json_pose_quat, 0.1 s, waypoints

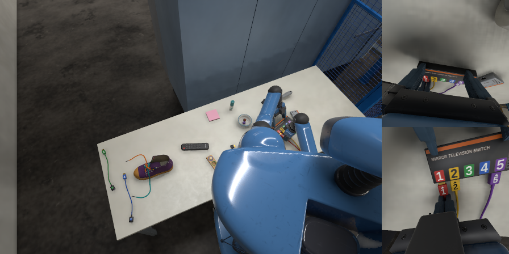R 507 5 20, 0 0 -100, 87 -50 0, 6. L 609 76 32, -23 -41 -88, 87 -50 0, 93. Base. Camera -247 300 1250, 44 21 -87, 36 -93 -4
{"right": {"position": [0.507, 0.005, 0.020], "rotation": [0.000, 0.866, 0.501, -0.002], "gripper": 0.006}, "left": {"position": [0.609, 0.076, 0.032], "rotation": [0.123, 0.840, 0.484, -0.210], "gripper": 0.093}, "base": [0.000, 0.000, 0.000]}

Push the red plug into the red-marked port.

{"right": {"position": [0.517, 0.018, 0.022], "rotation": [-0.008, 0.864, 0.504, 0.014], "gripper": 0.000}, "left": {"position": [0.601, 0.070, 0.016], "rotation": [0.125, 0.833, 0.496, -0.212], "gripper": 0.094}, "base": [0.000, 0.000, 0.001]}
